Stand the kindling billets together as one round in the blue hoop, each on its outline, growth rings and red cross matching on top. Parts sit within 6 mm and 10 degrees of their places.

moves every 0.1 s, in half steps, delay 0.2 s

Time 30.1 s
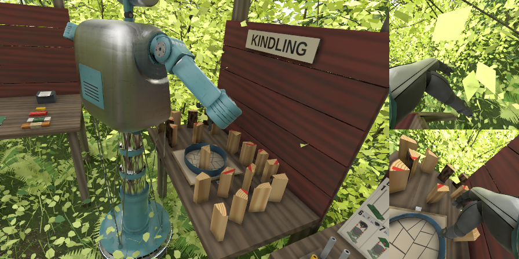C528 R530627516500600499495501600072t515504624i521589625m504592625e533573424 L394615642500600500479500402096t515512623i521394624m504394625e332534586

R460522594502432501500
R469518571503448500500
R480512546501466498500
R490506521501484498500
hold
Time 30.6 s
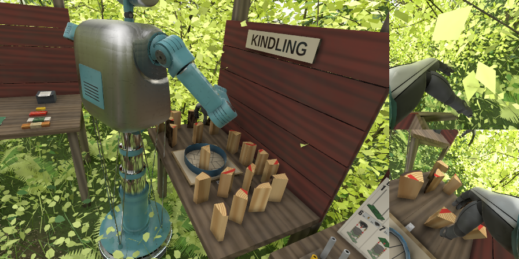C528 R520632539500600500441500581069t515505624i521589625m504588625e535583451 L394615643500600500479500402096t515512623i521394624m504394625e332534586

hold
hold
hold
R502508501t500505500i500495500m500495500
R503518503t500511500i500489500m500489500
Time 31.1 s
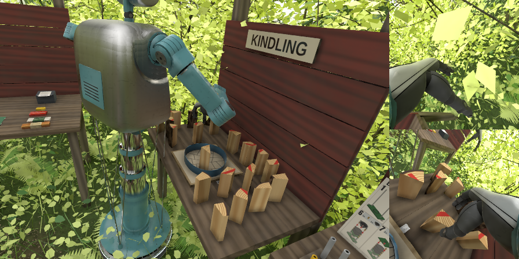C528 R519633540500600500437500578069t515505624i521589625m504588625e535583452 L394615642500600500479500402096t515512623i521394624m504394625e332534586

R502532501499502502500t500512500i500488500m500488500
R500542500t500511500i500488500m500488500
R500538500500500500500t500510500i500488500m500488500
R500526500t500509500i500488500m500488500
R500512500t500509500i500488500m500488500
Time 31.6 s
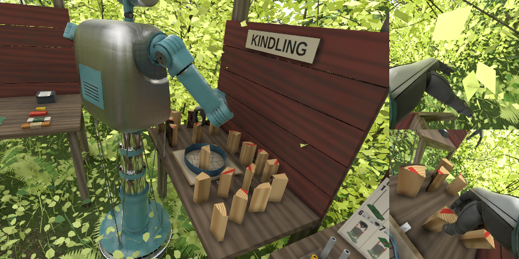C528 R519641541499600500438500578039t515519624i521573625m504573625e533585453 L394615642500600500479500402096t515512623i521394624m504394625e332534586

Rt500510500i500495500m500495500
R498502499t500503499i500498499m500500499
Rt501511497i500495498m500499498
Rt502517495i500489496m500495497
hold
